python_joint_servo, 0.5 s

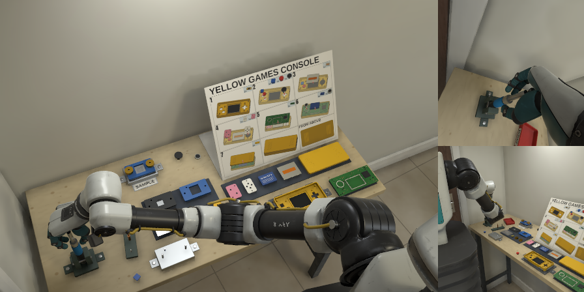R joints 29 30 87 27 -78 4, 563 -429 939, 0 1 -100, 100 -10 0, 26, tips 15 26 124, 23 68 125, 6 67 125, -10 41 65, -22 40 58. Torso joints 381. Base. Camera 361 111 1993, -16 -57 -80, -97 22 4
arm.servo_j([0.501, 0.518, 1.513, 0.464, -1.360, 0.063])
arm.gripper.move(0.026)
arm.move_thumb(0.015, 0.026, 0.124)
arm.move_index(0.023, 0.068, 0.125)
arm.move_middle(0.006, 0.067, 0.125)
arm.move_ring(-0.010, 0.041, 0.065)
arm.move_little(-0.022, 0.040, 0.058)
torso.move(0.381)
base.move(0.000, 0.000, 0.000)

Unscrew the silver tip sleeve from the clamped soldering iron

arm.servo_j([0.643, 0.236, 1.289, -0.357, -1.575, 0.973])
arm.move_index(0.024, 0.068, 0.125)
arm.move_ring(-0.010, 0.041, 0.066)
arm.move_little(-0.022, 0.039, 0.059)
